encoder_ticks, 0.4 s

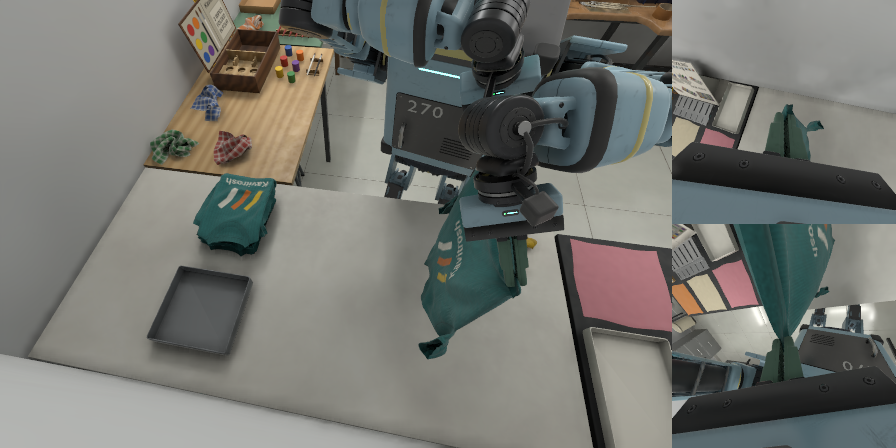R joints 137 7 -89 91 -36 75 71, 272 110 1313, -24 35 -91, 17 -90 -39, 4. L joints 132 18 -103 79 81 -103 -115, 561 179 1305, 44 47 -76, 31 -88 -36, 3. Torso joints 510. Base. Camera 815 33 1741, -46 -23 -86, -40 92 -3
3612,2132,1032,3084,1637,2903,2860,4,3554,2252,877,2944,2972,874,737,3,510,0,0,2048

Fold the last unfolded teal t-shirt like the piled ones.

3585,2067,1015,3090,1608,2817,2884,3,3536,2345,858,3071,2941,881,779,3,510,0,0,2048
